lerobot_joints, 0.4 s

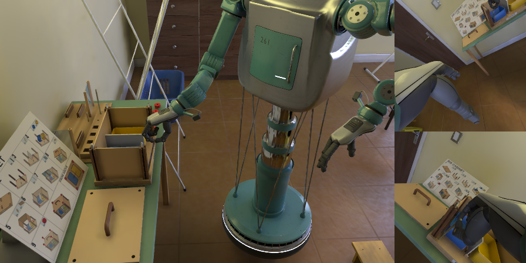R joints 26 7 -37 84 -29 -66 74, 577 -140 895, 37 1 -93, 83 -46 32, 0, tips 17 36 106, 19 52 108, 6 44 67. L joints 34 107 -73 137 26 -23 60, 293 379 981, 0 1 -100, -97 26 0, 96, tips 15 12 123, 21 -106 124, 4 -106 125. Torso joints 399. Base. Camera 1085 667 1597, -55 -61 -57, -75 67 -1
{"right_j1.pos": 26.3, "right_j2.pos": 7.4, "right_j3.pos": -36.9, "right_j4.pos": 83.9, "right_j5.pos": -29.0, "right_j6.pos": -66.1, "right_j7.pos": 74.3, "right_grip.pos": 0, "right_thumb_x.pos": 17.4, "right_thumb_y.pos": 35.6, "right_thumb_z.pos": 106.1, "right_index_x.pos": 18.9, "right_index_y.pos": 52.4, "right_index_z.pos": 108.4, "right_middle_x.pos": 6.4, "right_middle_y.pos": 43.7, "right_middle_z.pos": 66.5, "left_j1.pos": 34.0, "left_j2.pos": 107.5, "left_j3.pos": -72.7, "left_j4.pos": 137.3, "left_j5.pos": 26.2, "left_j6.pos": -23.0, "left_j7.pos": 60.1, "left_grip.pos": 100, "left_thumb_x.pos": 15.1, "left_thumb_y.pos": 12.0, "left_thumb_z.pos": 123.1, "left_index_x.pos": 21.2, "left_index_y.pos": -105.7, "left_index_z.pos": 124.2, "left_middle_x.pos": 4.1, "left_middle_y.pos": -106.2, "left_middle_z.pos": 125.3, "t1.pos": 398.7, "forward.pos": 0.0, "left.pos": 0.0, "turn_left.pos": 0.0}

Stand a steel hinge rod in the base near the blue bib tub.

{"right_j1.pos": 33.8, "right_j2.pos": 5.6, "right_j3.pos": -35.5, "right_j4.pos": 76.0, "right_j5.pos": -19.8, "right_j6.pos": -72.5, "right_j7.pos": 76.0, "right_grip.pos": 0, "right_thumb_x.pos": 19.4, "right_thumb_y.pos": 38.6, "right_thumb_z.pos": 106.1, "right_index_x.pos": 19.9, "right_index_y.pos": 49.2, "right_index_z.pos": 106.0, "right_middle_x.pos": 6.3, "right_middle_y.pos": 43.7, "right_middle_z.pos": 66.9, "left_j1.pos": 34.1, "left_j2.pos": 107.5, "left_j3.pos": -72.9, "left_j4.pos": 137.4, "left_j5.pos": 26.1, "left_j6.pos": -23.0, "left_j7.pos": 60.2, "left_grip.pos": 100, "left_thumb_x.pos": 15.1, "left_thumb_y.pos": 12.0, "left_thumb_z.pos": 123.1, "left_index_x.pos": 21.2, "left_index_y.pos": -105.7, "left_index_z.pos": 124.2, "left_middle_x.pos": 4.1, "left_middle_y.pos": -106.2, "left_middle_z.pos": 125.3, "t1.pos": 398.9, "forward.pos": 0.2, "left.pos": 0.1, "turn_left.pos": 0.0}
